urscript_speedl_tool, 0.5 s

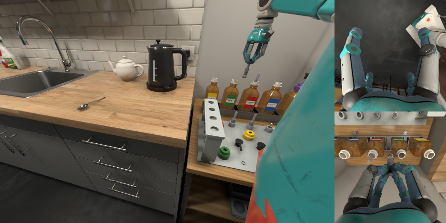R 392 107 604, 0 100 0, -52 0 86, 5, tips 0 -8 123, 9 0 123, 0 10 123, -9 0 123. L -530 125 -26, 0 100 0, 68 0 73, 126, tips 0 73 123, 73 0 123, 0 -73 123, -73 0 123. Base. Head -47 33. Camera 415, 0 54 84, 100 0 0

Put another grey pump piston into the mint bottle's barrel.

speedl(in_tool([0.007, 0.075, -0.001, 0.00, 0.00, 0.00]), a=5) # right
rq_move(255) # right
set_thumb([0.000, 0.000, 0.000]) # right
set_index([0.000, 0.000, 0.000]) # right
set_middle([0.000, 0.000, 0.000]) # right
set_ring([0.000, 0.000, 0.000]) # right
speedl(in_tool([0.001, 0.000, 0.000, 0.00, 0.00, 0.00]), a=5) # left
rq_move(0) # left
set_thumb([0.000, 0.000, 0.000]) # left
set_index([0.000, 0.000, 0.000]) # left
set_middle([0.000, 0.000, 0.000]) # left
set_ring([0.000, 0.000, 0.000]) # left
set_base([0.000, 0.000, 0.000])
set_head([0.00, 0.00])
